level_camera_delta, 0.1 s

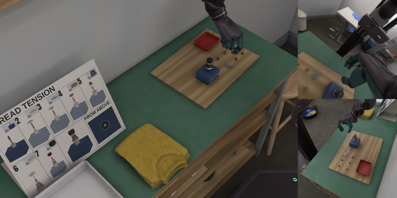R 306 1005 1116, 1 100 1, 75 -1 -66, 30, tips 15 24 124, 24 69 125, 6 69 125, -10 40 66, -21 39 60. Base. Camera 1186, 0 76 65, 100 0 0

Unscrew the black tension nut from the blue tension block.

R474508502500557502501t500500500i500500500r500500500l500500500 B500500500
